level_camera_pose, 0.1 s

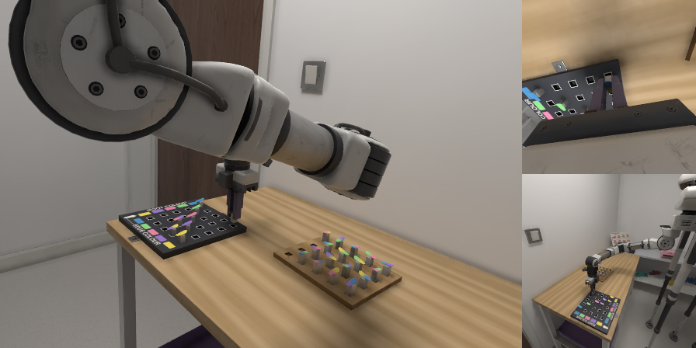R -40 331 787, 1 100 0, 70 0 -72, 12. Base. Camera 382, 2 27 96, 100 -9 0
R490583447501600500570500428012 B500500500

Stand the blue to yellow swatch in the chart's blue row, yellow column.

R490585447501600500570500428009
